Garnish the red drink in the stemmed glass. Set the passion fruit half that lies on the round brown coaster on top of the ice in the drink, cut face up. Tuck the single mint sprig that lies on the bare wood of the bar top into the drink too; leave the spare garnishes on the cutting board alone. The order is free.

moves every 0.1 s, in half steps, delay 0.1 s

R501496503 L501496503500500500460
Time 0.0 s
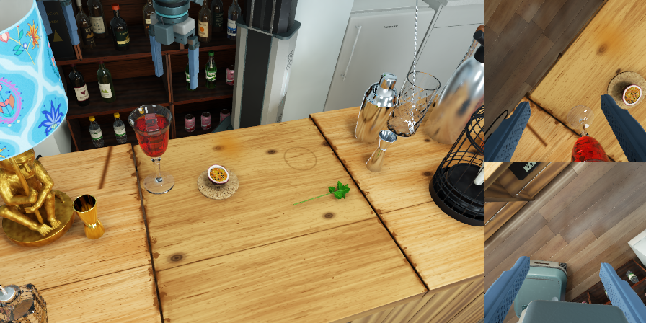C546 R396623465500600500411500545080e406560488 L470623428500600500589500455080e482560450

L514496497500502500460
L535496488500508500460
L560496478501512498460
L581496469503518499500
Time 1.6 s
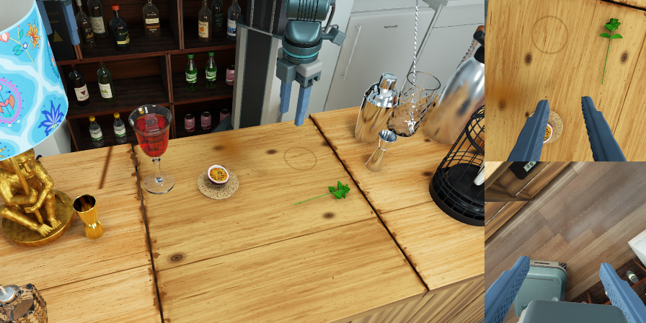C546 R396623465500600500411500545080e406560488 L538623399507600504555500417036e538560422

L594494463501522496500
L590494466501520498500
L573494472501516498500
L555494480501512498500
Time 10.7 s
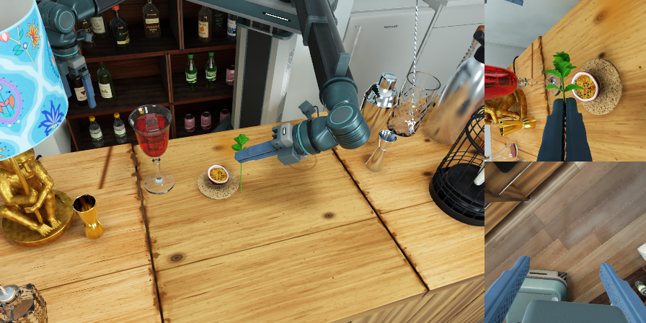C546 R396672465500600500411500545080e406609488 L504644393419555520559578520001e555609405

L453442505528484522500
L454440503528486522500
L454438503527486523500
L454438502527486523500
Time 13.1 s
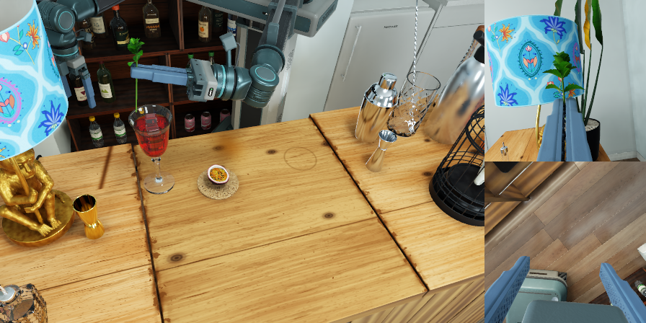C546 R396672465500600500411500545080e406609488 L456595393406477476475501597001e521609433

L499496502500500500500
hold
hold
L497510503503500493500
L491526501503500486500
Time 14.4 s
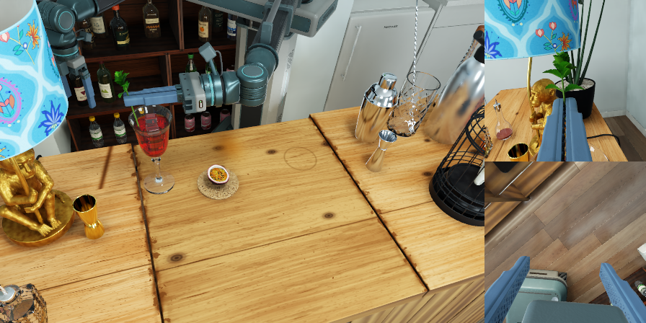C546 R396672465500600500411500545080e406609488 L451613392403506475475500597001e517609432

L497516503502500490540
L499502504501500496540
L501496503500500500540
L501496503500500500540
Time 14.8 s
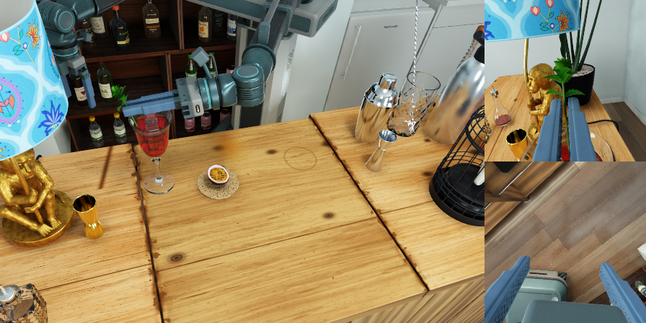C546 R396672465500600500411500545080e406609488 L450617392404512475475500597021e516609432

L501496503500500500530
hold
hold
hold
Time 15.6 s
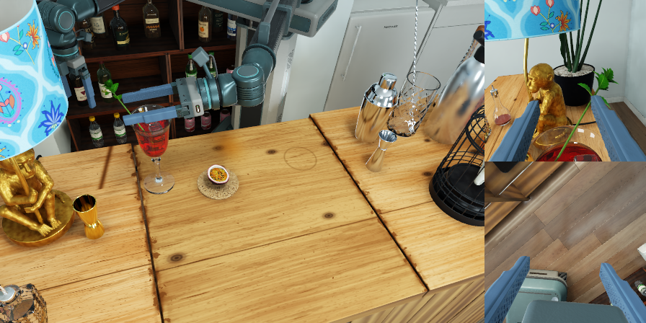C546 R396672465500600500411500545080e406609488 L450617392404512475475500597058e516609432

hold
hold
hold
hold
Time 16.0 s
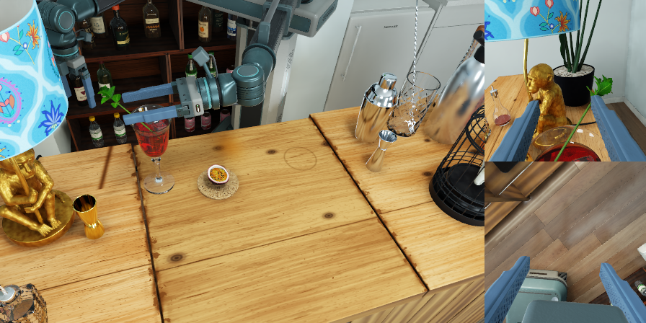C546 R396672465500600500411500545080e406609488 L450617392404512475475500597058e516609432

hold
hold
hold
hold
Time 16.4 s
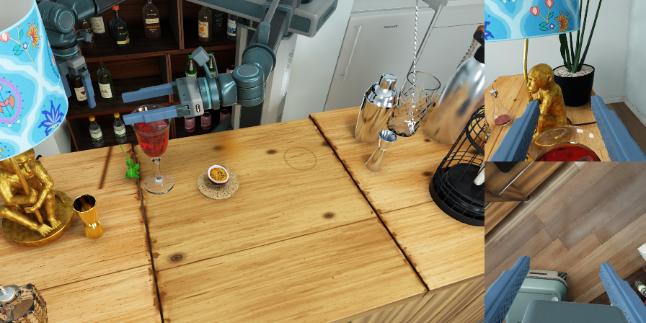C546 R396672465500600500411500545080e406609488 L450617392404512475475500597058e516609432

hold
hold
hold
hold
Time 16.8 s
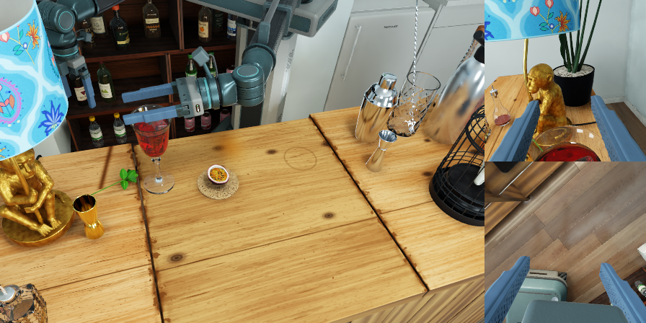C546 R396672465500600500411500545080e406609488 L450617392404512475475500597058e516609432

L506492502
L526486506500500504500
L545476511499500508500
L540470535488502508500
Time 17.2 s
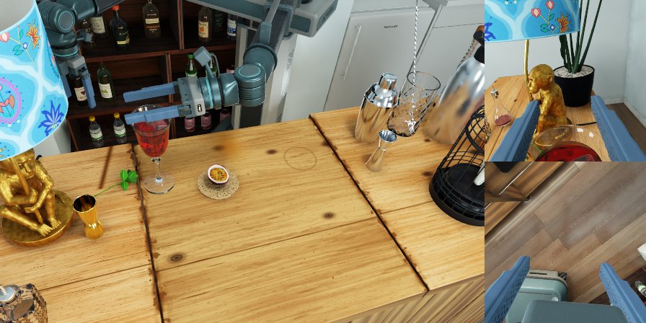C546 R396672465500600500411500545080e406609488 L453615393404510475475499597058e521609433

L517472562474504505500
L479486586459508495500
L450504594451512483460
L440528588450514474460
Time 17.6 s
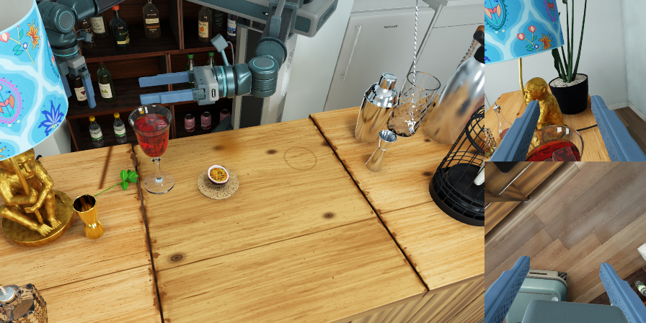C546 R396672465500600500411500545080e406609488 L454612406403505478479521596058e519609446

L445546575453514467460
L455556562454516463500
L462562549457516462466
L469564535461514461500
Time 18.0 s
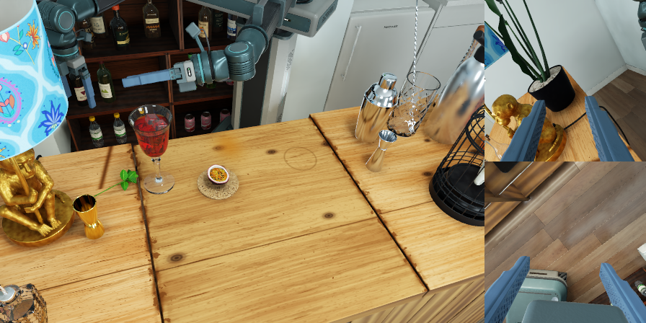C546 R396672465500600500410500545080e406609488 L443622421404521484498555583030e510609455

L473564526464514460500
L479562515464514460500
L482560508464514460500
L487558501464514460500
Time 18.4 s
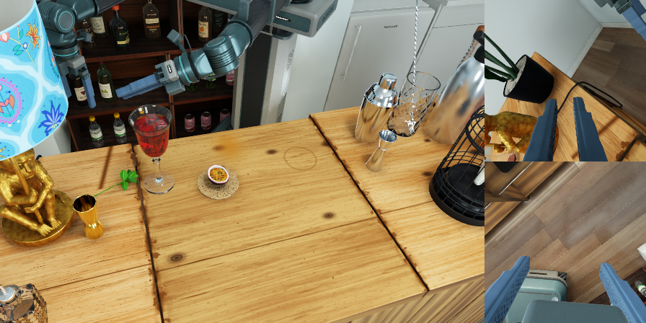C546 R396672465500600500411500545080e406609488 L437636425411543484524573564017e501609458

L489556496464514460500
L492550486466516461500
L492546482466516461500
L492542476466516461500
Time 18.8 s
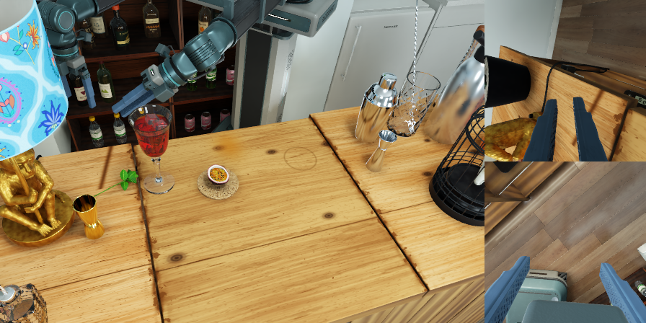C546 R396672465500600500411500545080e406609488 L435648423425563480552576540017e492609458

L492538471464518460500
L492532465465518458500
L490526464467518459500
L489520461467520459500
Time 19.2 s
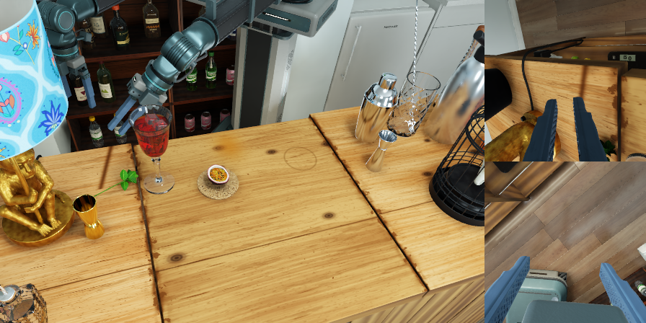C546 R396672465500600500411500545080e406609488 L433657416442576470576564513017e480609456

L488516459467522459500
L486512458467522457500
L484508459470522456500
L485504460472524455500
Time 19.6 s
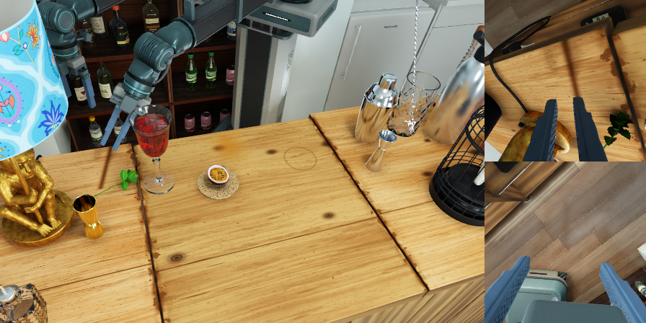C546 R396672465500600500411500545080e406609488 L430661407461582459592537487017e466609454

L487502463475524454500
L492498465478524453500
L497496469482522452500
L505494470485522451500
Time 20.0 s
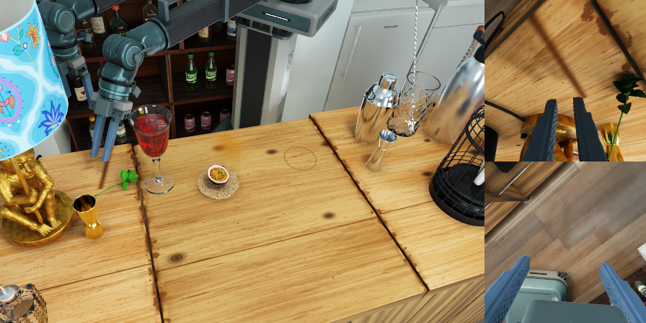C546 R396672465500600500411500545080e406609488 L427662399481584449594501466017e453609450

L513490473487520450500
L523488473489518451500
L532484472494516450500
L539482472497512452500
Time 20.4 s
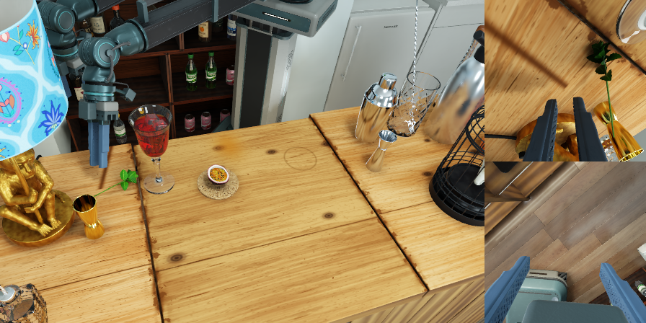C546 R396672465500600500411500545080e406609488 L430661393503582443582465454017e443609447

L542480475498510456500
L537480482500508466500
L528484489500506477500
L515488495501502487500
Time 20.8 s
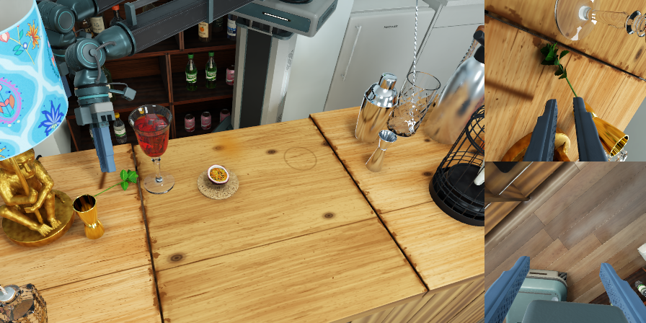C546 R396672465500600500411500545080e406609488 L438658388523578442565443449017e440609444

hold
hold
hold
hold
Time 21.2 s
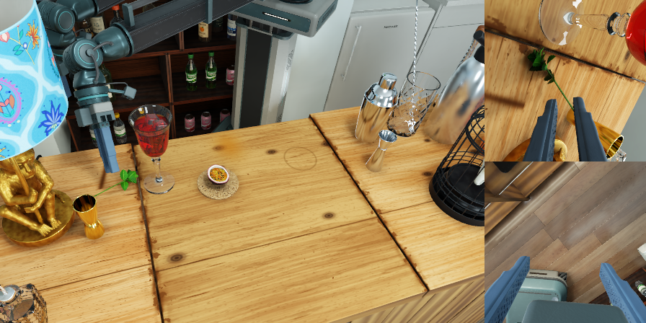C546 R396672465500600500411500545080e406609488 L439657387525577442562441449017e439609443

R501500503 L502500501
R501512503e499516497 L502512501e501516498
R502524501e499528497 L502524501e501528498
R502526501e499530497 L499526502e498530499
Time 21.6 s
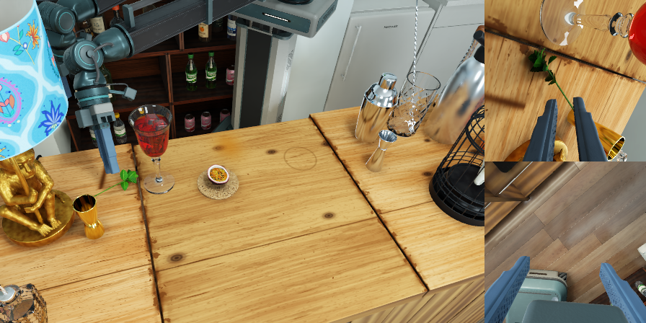C546 R396674465500600500411500545080e406612488 L439660387525577442562441449017e439612443

R502516501e499520497 L501516503e498520499
L501502503
hold
hold
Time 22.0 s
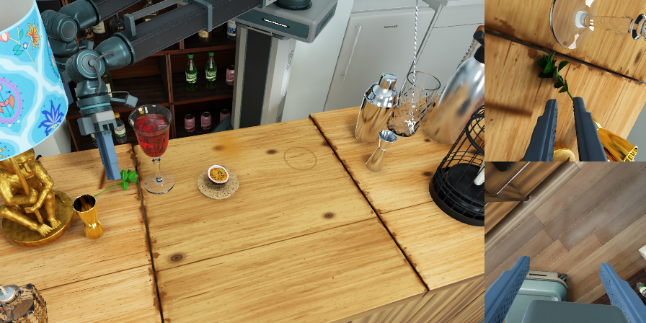C546 R396677465500600500411500545080e406614488 L439663387525577442562441449017e439614443

hold
L504496501499494504500
L506496502498486506500
L506496502496480509500
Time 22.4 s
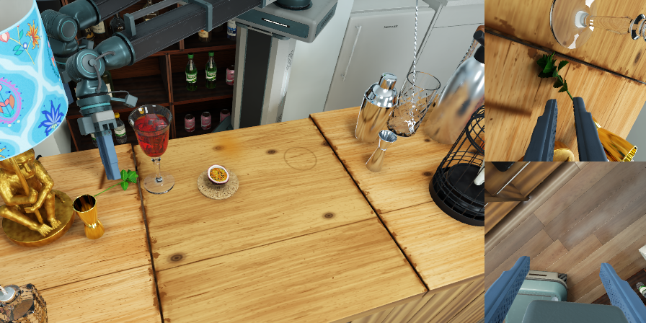C546 R396677465500600500411500545080e406614488 L439663387526577442565442451017e439614443

L506496502496478511500
L507498503496476511500
L507498503496476511500
L506496502495474513500
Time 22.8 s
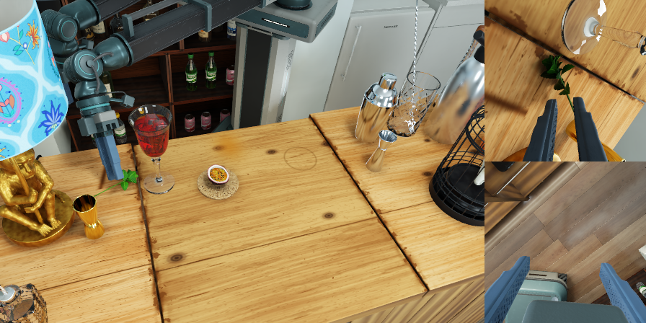C546 R396677465500600500411500545080e406614488 L440664387529578445576446464017e438614441

L507496503493476512500
L508498501495480513500
L510500497498486512500
L508504495501494513500
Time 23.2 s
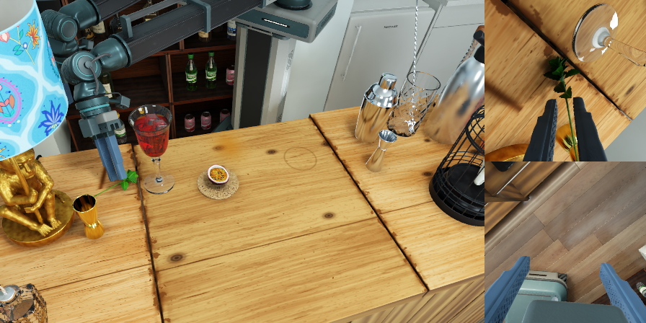C546 R396677465500600500411500545080e406614488 L442664387531579447586453479017e439614440

L505508493504502512500
L505508493506506511500
L504506495505506510500
L503500497
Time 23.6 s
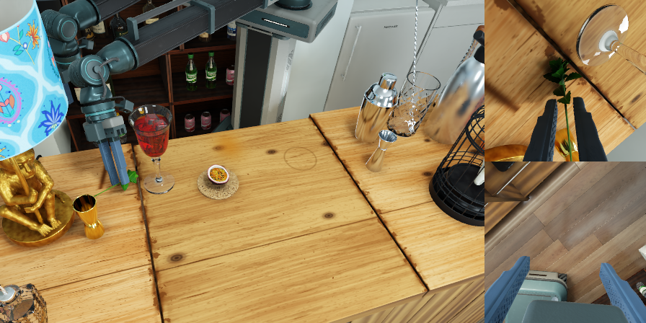C546 R396677465500600500411500545080e406614488 L443667386524583449589461477017e444614437

hold
hold
L501496503500500500488
hold
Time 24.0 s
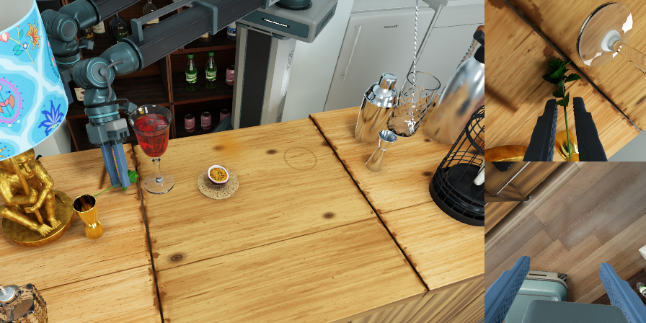C546 R396677465500600500411500545080e406614488 L443667385522583449590462476017e445614437

hold
hold
hold
hold
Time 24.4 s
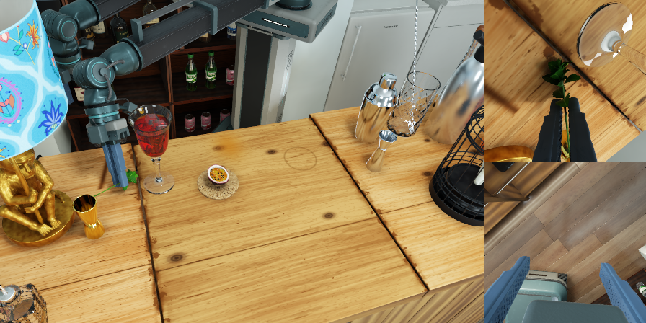C546 R396677465500600500411500545080e407614488 L443667385521583449590462476002e445614437

hold
hold
hold
hold
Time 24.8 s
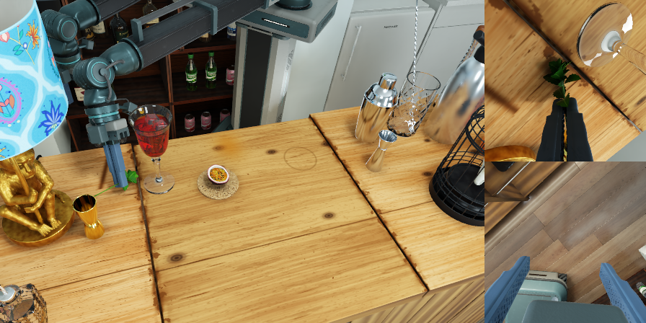C546 R396677465500600500411500545080e407614488 L443667385522583449590462476002e445614437

L493490502493500506500
L486484503487500510500
L479478505481498516500
L474476507479498522500
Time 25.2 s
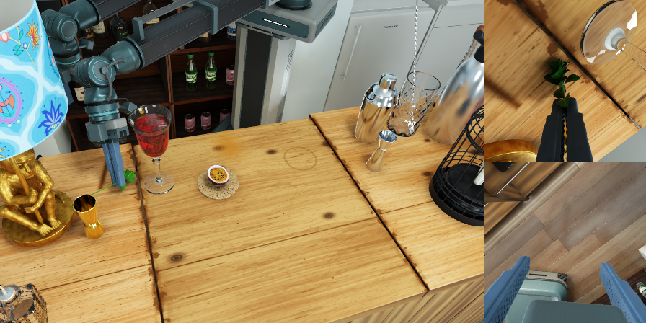C546 R396677465500600500411500545080e406614488 L441665386518581444591465479002e445614442

L466474510479498526500
L462474515480500531500
L463474518482500536500
L469474520486500537500
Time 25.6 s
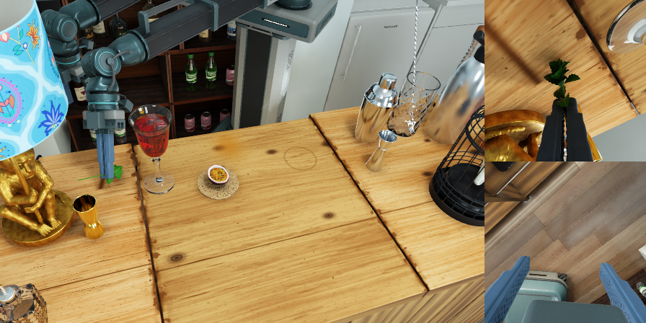C546 R396677465500600500411500545080e406614488 L433661388502574433597482484002e448614451

L470478523492498538500
L468482526496498537500
L473486526502498539500
L479488526506498539500
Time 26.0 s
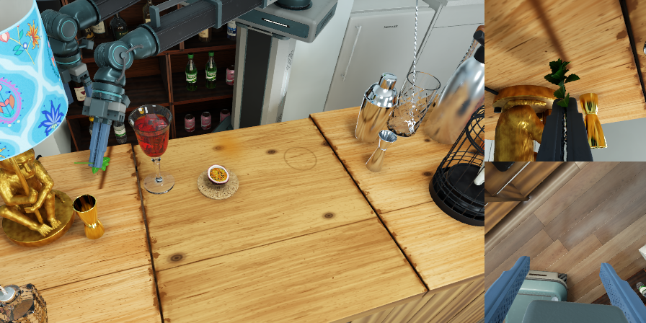C546 R396677465500600500411500545080e406614488 L426658393484569429599509486002e453614457

L487490523509498538500
L489490524512498537500
L492492525514496536500
L494492526516496536500
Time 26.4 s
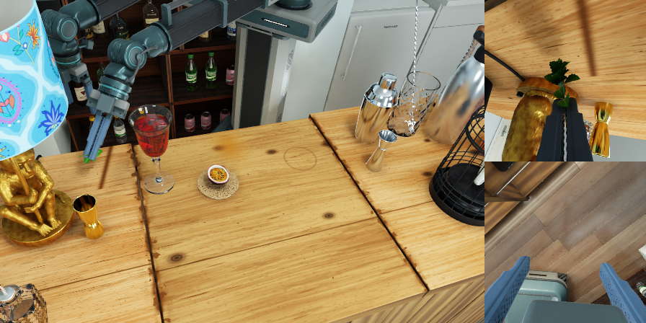C546 R396677465500600500411500545080e406614488 L423656398465567434592539491002e460614459

L495492524519496535500
L498490523519496533500
L498488523519496533500
L497486525521498534500
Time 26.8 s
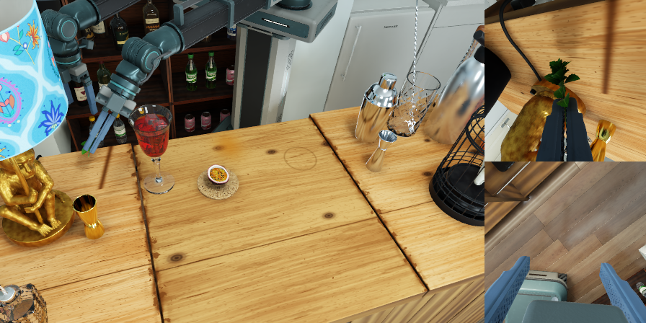C546 R396677465500600500411500545080e406614488 L422656402452565441581559499002e467614459

L497482525521498534500
L498480523522498532500
L498478523522498532500
L498474523522498532500
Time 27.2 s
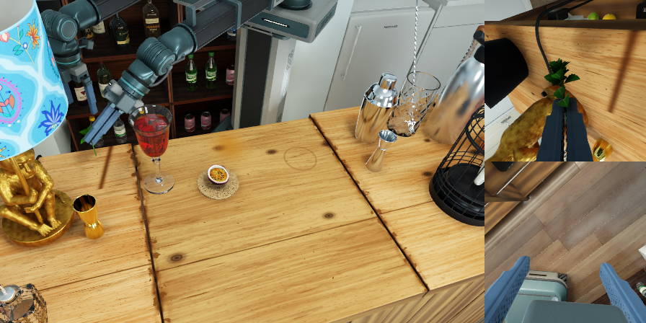C546 R396677465500600500411500545080e406614488 L421653407438561450564576512002e474614459

L500470523522498532500
L498466523522498532500
L498464523522500532500
L501460520522500532500
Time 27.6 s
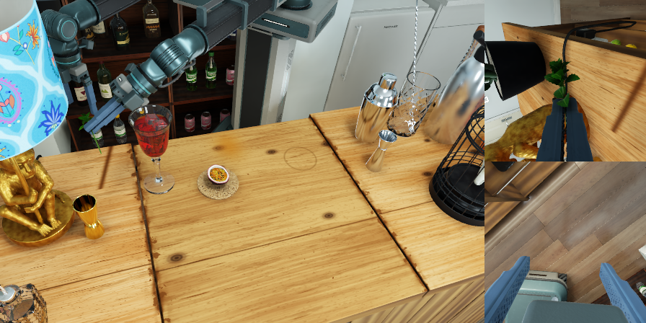C546 R396677465500600500411500545080e406614488 L420646412424550460542586528002e481614459

L502456518521500534500
L501454520521500534500
L502452516520500531500
L505450515522500532500
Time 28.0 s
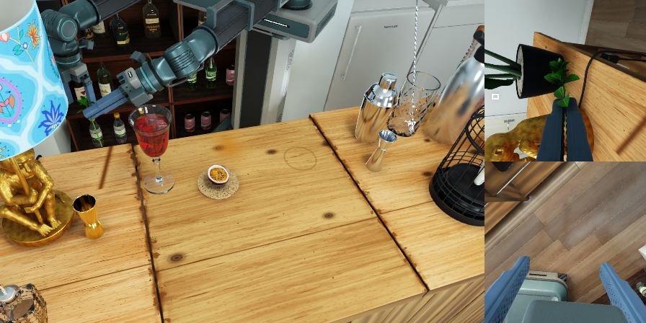C546 R396677465500600500411500545080e406614488 L421638415413537466521588542002e487614458

L508446514521500534500
L510444513521500534500
L513442510519500533500
L515440506519500533500
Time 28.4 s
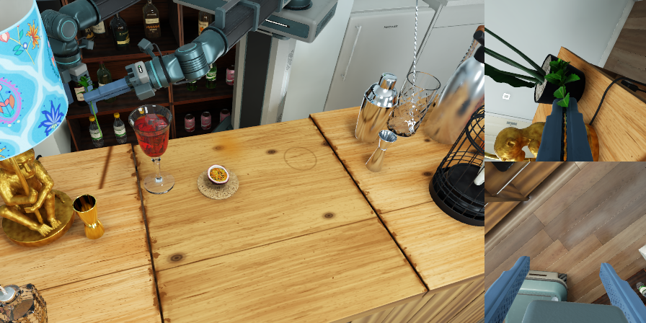C546 R396677465500600500411500545080e406614488 L423627417406520471500583556002e492614458

L518440505521502534500
L521440502521502534500
L524438499521500534500
L529438496521500534500
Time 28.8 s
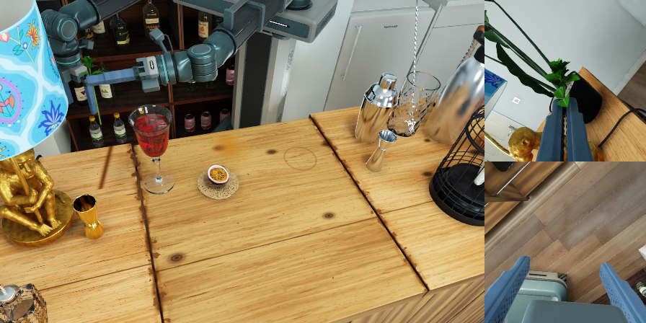C546 R396677465500600500411500545080e406614488 L426617417404504473484573567002e497614457

L533440493522502532500
L537442488522502532500
L541444484522502532500
L543446482524502531500
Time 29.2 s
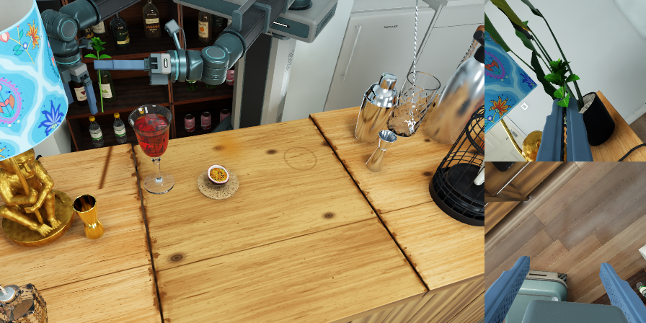C546 R396677465500600500411500545080e406614488 L433606415405486473470555578002e503614455

L547448478524502531500
L552452471525500529500
L561462459528500526500
L568472451530500522500
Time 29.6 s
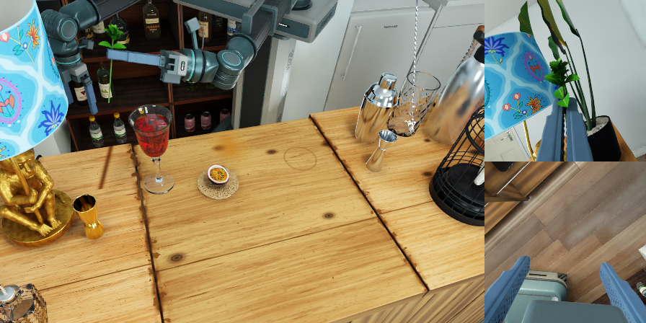C546 R396677465500600500411500545080e406614488 L443597409409471470461532586002e510614451

L573482445531500519500
L569488443530498516500
L557492453525498512500
L540494468516498508500
